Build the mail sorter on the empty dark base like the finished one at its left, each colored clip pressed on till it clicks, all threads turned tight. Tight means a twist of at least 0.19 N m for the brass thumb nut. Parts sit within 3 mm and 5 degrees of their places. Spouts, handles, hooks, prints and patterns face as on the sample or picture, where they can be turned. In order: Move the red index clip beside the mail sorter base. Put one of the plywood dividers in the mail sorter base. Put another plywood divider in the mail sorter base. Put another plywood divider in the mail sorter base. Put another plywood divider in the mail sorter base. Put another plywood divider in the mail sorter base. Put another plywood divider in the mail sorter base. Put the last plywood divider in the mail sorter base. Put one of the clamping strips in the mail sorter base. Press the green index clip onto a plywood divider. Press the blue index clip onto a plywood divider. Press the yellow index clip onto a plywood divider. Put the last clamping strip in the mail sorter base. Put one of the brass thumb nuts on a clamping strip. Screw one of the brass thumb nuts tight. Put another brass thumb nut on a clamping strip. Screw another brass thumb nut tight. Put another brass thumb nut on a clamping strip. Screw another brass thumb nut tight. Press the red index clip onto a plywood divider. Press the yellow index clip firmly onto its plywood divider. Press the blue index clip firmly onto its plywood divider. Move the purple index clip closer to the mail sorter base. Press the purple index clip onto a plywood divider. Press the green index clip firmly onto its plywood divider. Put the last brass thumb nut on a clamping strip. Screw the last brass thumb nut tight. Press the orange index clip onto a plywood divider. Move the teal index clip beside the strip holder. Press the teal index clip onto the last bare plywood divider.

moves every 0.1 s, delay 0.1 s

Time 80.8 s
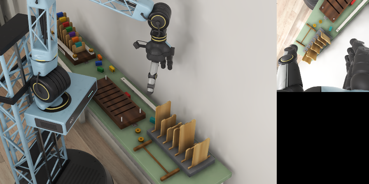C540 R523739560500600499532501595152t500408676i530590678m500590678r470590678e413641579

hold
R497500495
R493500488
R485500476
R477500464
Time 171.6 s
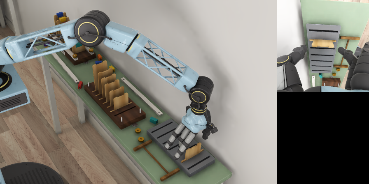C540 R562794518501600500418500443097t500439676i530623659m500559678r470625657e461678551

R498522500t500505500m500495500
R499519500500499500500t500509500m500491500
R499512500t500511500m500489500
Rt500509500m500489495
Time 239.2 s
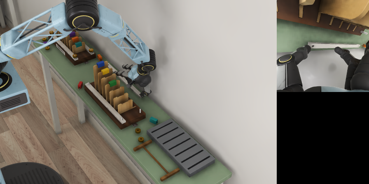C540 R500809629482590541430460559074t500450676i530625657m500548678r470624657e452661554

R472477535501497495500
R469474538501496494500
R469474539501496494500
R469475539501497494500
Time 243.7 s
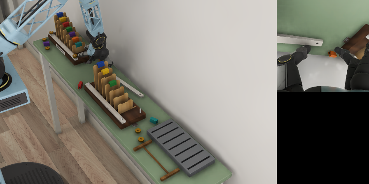C540 R448813692498591542415476548071t500451675i530625657m500545677r470624657e437650605

R511494484498493500500t500511484m500490485
R512497485497489499500t500511488m500490490
R509498489496486498500t500508492m500490494e499498499
R505499495495484497500m500497498
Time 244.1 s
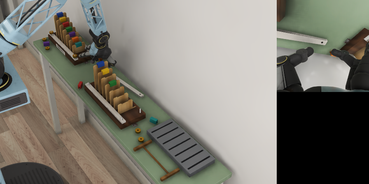C540 R452811686495592539410479539045t500464660i530625657m500532661r470624657e438649601

R502500499495483496500t500503499m500497500
R502500499495482496500t500503501m500498500
R501499499495482496500t500495506m500496499
R500499499495482496500t500505498i500495505m500486494r500495504
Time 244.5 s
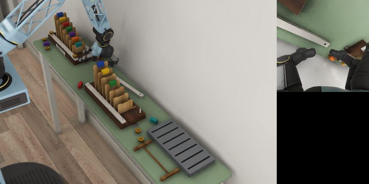C540 R453811685492594532403485519037t500468657i530625657m500528660r470624657e436649604

R501499500495483495500t500503499i500500501m500498499r500500501
R500499500495483495500t500509496i500496504m500493498r500496504
R501499500495483496500t500501500i500502498m500506503r500503498
R501499499495482496500t500500501
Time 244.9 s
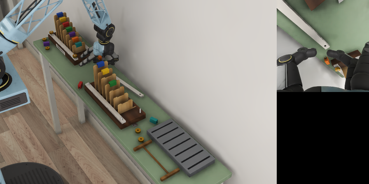C540 R453810685491597522401493492025t500473657i530622660m500521658r470623659e434649609

R501499499495482496500
R500499500495483496500i500504496m500503501
R500499500495483496500
R500500499495482495500
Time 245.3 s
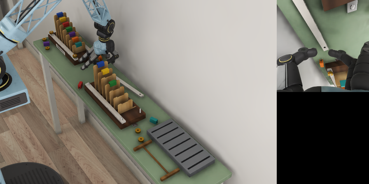C540 R454810684492599513405497468031t500472658i530622660m500526660r470625657e432649613

R501500499495482495500i500504496
R500499499495483496500e491499513
R501499499495483496500
R500499500496484496500
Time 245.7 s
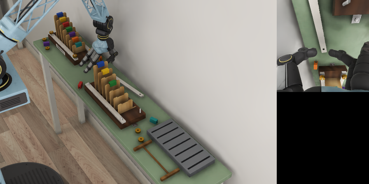C540 R454810684496600505416499446031t500471658i530622660m500526660r470625657e429649617

R500501500496486496500
R500505499497491498500
R499508499499496499500
R500507499
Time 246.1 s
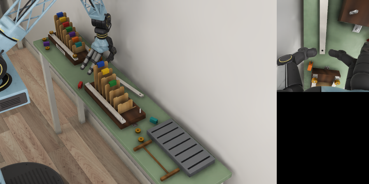C540 R454811684500600499427499432031t500471658i530622660m500526660r470625657e428650620

hold
hold
hold
R500505500
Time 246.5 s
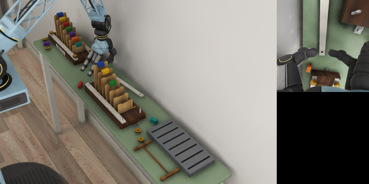C540 R454812683500600500427500432031t500471658i530622660m500526660r470625657e428650621

R500511500
R500517500500499499500
R500519500t500502500i500503497m500498500
R499518500t500505500m500495500
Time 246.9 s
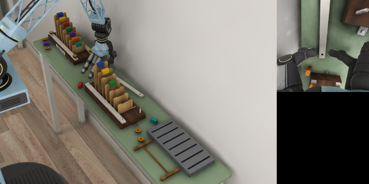C540 R454817683501600500427500431031t500471658i530622660m500526660r470625657e429653622

R500515500t500505500
R500508500t500504500m500495500
Rt500503500m500495500
Rt500503500m500495500
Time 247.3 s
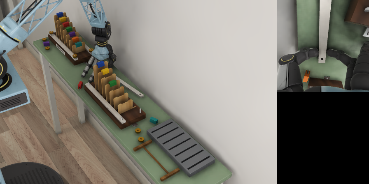C540 R454822684501600500427501431021t500476658i530621660m500520660r470625657e430656625

Rt500503500m500495500
Rt500502498i500503497m500495497r500499500
Rt500509494i500500499m500484490r500497503
Rt500516490i500497503m500474483r500493506
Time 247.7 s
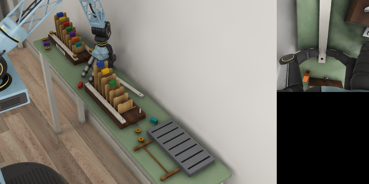C540 R454822684501600500427501431016t500477658i530620661m500517659r470623658e430656625

Rt500518489i500494505m500473482r500492506
R500499500t500518490i500493506m500472482r500492506
R500494500i500491506m500471482r500492506
R501487500i500492506r500492506
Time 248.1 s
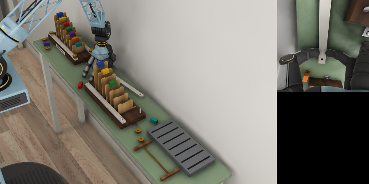C540 R454822683501600499427500431015t500479656i530616664m500517659r470617663e430656625

R501478500i500492505r500492505
R500470500i500493505r500492505
R499461500t500518490i500496502r500492505
R499454500i500497502r500492505e484472481
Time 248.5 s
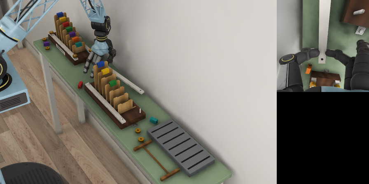C540 R454812683501600500427501431014t500479657i530607671m500517659r470607670e429651621

R500448500i500501499r500492504e482470479
R500444500e481470477
R501442500
R501443500r500496501
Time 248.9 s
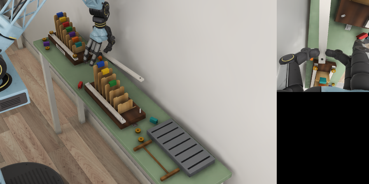C540 R454788683501600500427501431014t500479657i530602674m500517659r470598675e419636610

R500448500
R499454500
R494467495
R490480490500501500500
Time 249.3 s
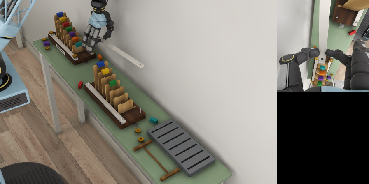C540 R454770683501600500427501431014t500479657i530602674m500517659r470594676e414629604

R492491486500506500500
R499496485500512500500
R506500482499517501500
R510500481499519501500
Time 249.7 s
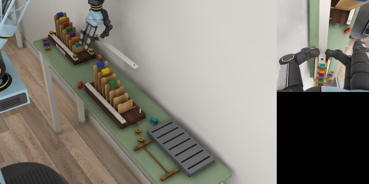C540 R452766677502600500420501440014t500479657i530602674m500517659r470594676e409624599

R511500480499520500500
R511500481499519500500
R510500481499519500500
R511500481499520500500
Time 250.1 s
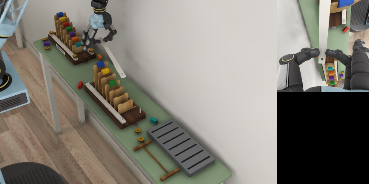C540 R456767669500600499405500467014t500479657i530602674m500517659r470594676e407622597

R511499481499520499500
R511499482500520499500
R510500481500519500500
R510500480499519500500
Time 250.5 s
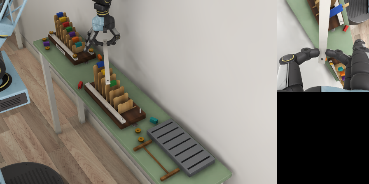C540 R461766661501600499400501495014t500479657i530602674m500517659r470594676e405621595

R510500481499519500500
R510500482499520500500e495497500
R511500481500520500500
R511499481499520500500
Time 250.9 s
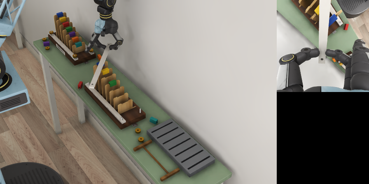C540 R465767653500600499403500523014t500479657i530602674m500517659r470594676e404620594

R511499481499519500500
R510500481499519500500
R510500481500520500500m500471480
R510500480500520500500
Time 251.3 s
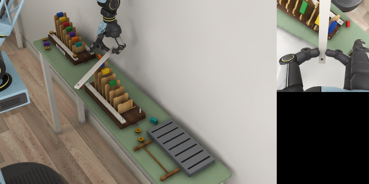C540 R469767645500600498413500550014t500479657i530602674m500517659r470594676e404619593

R511500481499519500500
R510500482499518500500
R506500489499512500500
hold
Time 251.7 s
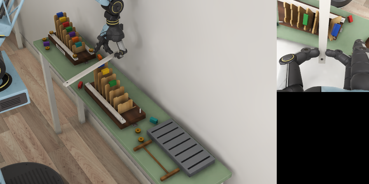C540 R473767638499600498428501569014t500479657i530602674m500517659r470594676e404619592

hold
hold
R504499493500507500500
R509499485500515500500
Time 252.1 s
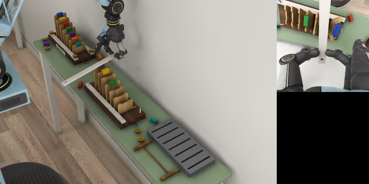C540 R473767638499600498430501572014t500479657i530602674m500517659r470594676e404619592

R511500480500520500500
R511500480500520500500
R510500481500520501500
R510499481500520501500
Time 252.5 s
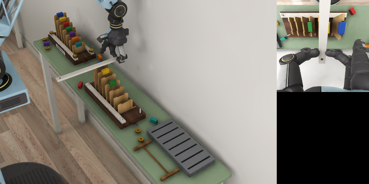C540 R477767631499600499450501587014t500479657i530602674m500517659r470594676e404619591

R511500481500520500500
R511500481500519500500
R510500481500519500500
R511500480500520501500
